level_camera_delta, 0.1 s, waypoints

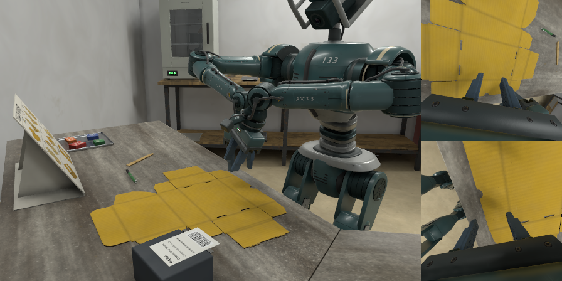R 89 407 1032, -6 100 -3, -88 -7 -48, 60. L 54 337 893, -34 90 27, -38 -39 84, 36. Base. Camera 466, 0 30 96, 100 1 0

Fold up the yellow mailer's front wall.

R499500500499499500500 L501502500499500499522 B499500500
